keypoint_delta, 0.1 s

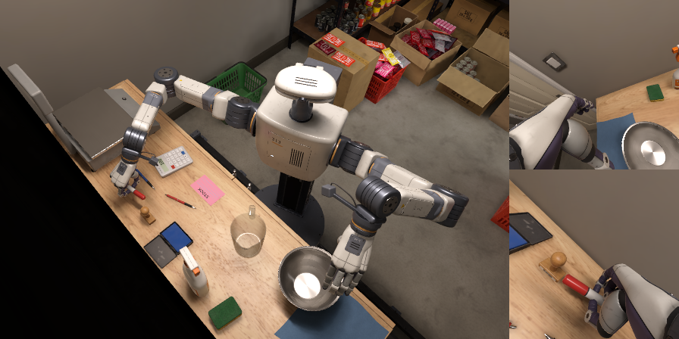R -444 1208 682, 1 100 0, -59 0 -81, 4, tips 18 33 106, 18 59 109, 6 45 63, -10 42 56, -22 42 51. L 216 881 291, 0 100 0, 45 0 90, 96, tips 15 12 123, 21 -106 124, 4 -106 125, -13 -107 122, -28 -104 102. Base. Camera 1270, 1 84 54, 100 -2 0

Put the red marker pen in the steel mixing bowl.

R538470504497500496503500502t500507497i501490495m500500500r500502499l501499500 L500500500 B500500500
